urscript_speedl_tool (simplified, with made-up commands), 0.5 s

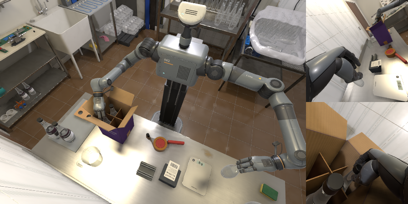R -297 922 504, 5 94 -33, 9 -33 -94, 21, tips 17 27 123, 25 66 125, 6 64 124, -14 43 56. L 500 816 173, -37 93 -2, 93 37 7, 20, tips 17 -28 124, 25 -65 125, 6 -65 125, -14 -66 121. Base. Camera 1195, 4 83 56, 100 -4 0

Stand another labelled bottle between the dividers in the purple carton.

right: speedl(in_tool([0.001, 0.000, 0.001, 0.00, 0.00, 0.00]), a=5)
right: rq_move(176)
right: set_thumb([-0.006, -0.049, 0.012])
right: set_index([0.001, 0.032, 0.007])
right: set_middle([0.000, 0.027, 0.007])
right: set_ring([0.000, 0.000, 0.000])
left: speedl(in_tool([0.000, 0.001, 0.000, 0.00, 0.00, 0.00]), a=5)
left: rq_move(201)
left: set_thumb([0.000, 0.000, 0.000])
left: set_index([0.000, 0.000, 0.000])
left: set_middle([0.000, 0.000, 0.000])
left: set_ring([0.000, 0.000, 0.000])
set_base([0.000, 0.000, 0.000])
